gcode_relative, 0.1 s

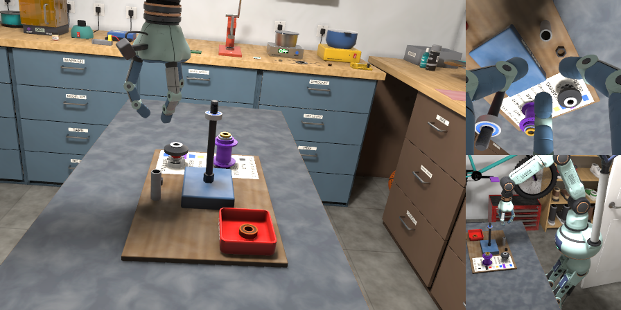R 471 55 1048, 0 0 -100, -58 81 0, 32, tips 0 -24 147, 21 12 147, -21 12 146. Base. Camera 606 -622 1271, 0 92 -40, 99 4 9

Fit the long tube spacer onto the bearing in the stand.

G91 G1 X-0.5 Y-0.6 Z-22.3 A0.0 B0.2 C0.2 S32.1
